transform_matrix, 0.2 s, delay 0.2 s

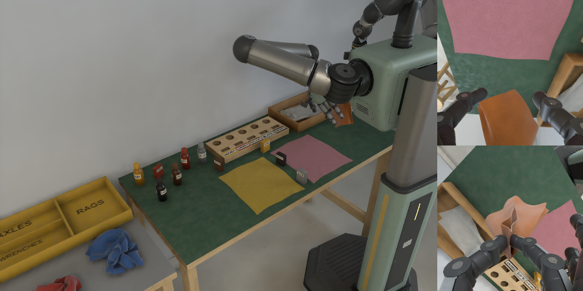R 361 -116 306, 7 -2 -100, -90 43 -7, 0, tips 0 -11 145, 23 78 145, 0 5 147, -23 77 145. L 337 73 201, 5 -31 -95, 99 14 0, 55, tips 0 37 145, 23 -103 129, 0 -36 147, -23 -102 129. Base. Camera -824 1104 1083, 75 -34 -57, -45 -89 -6
right matrix: -0.429 -0.901 0.071 0.361 -0.903 0.428 -0.025 -0.116 -0.008 -0.075 -0.997 0.306; gripper: 0.000; thumb: 0.000 -0.011 0.145; index: 0.023 0.078 0.145; middle: 0.000 0.005 0.147; ring: -0.023 0.077 0.145
left matrix: -0.136 0.990 0.047 0.337 0.939 0.144 -0.312 0.073 -0.316 0.002 -0.949 0.201; gripper: 0.055; thumb: 0.000 0.037 0.145; index: 0.023 -0.103 0.129; middle: 0.000 -0.036 0.147; ring: -0.023 -0.102 0.129
base: 0.000 0.000 0.000

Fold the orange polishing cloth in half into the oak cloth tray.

right matrix: -0.584 -0.809 0.064 0.363 -0.812 0.582 -0.043 -0.126 -0.002 -0.077 -0.997 0.304; thumb: 0.000 0.023 0.123; index: 0.023 0.078 0.144; middle: 0.000 -0.042 0.106; ring: -0.023 0.078 0.145
left matrix: -0.131 0.989 0.063 0.338 0.900 0.146 -0.412 0.059 -0.417 0.003 -0.909 0.200; gripper: 0.056; thumb: 0.000 0.038 0.145
